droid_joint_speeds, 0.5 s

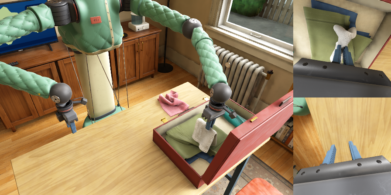R joints 89 74 -105 114 83 -76 -53, 636 -466 182, 0 0 -100, 100 8 0, 40. L joints 83 15 -97 49 94 -77 30, 1012 88 163, -1 -7 -100, -6 -100 7, 8. Torso joints 759. Base. Camera 1410 -603 939, -62 47 -63, 60 80 1

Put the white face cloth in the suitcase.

[-0.01, 0.00, 0.00, 0.00, 0.00, 0.01, 0.00, 0.64, -0.08, 0.10, 0.07, -0.02, 0.11, 0.09, -0.16, 0.96, 0.005, 0.000, 0.000, 0.000]
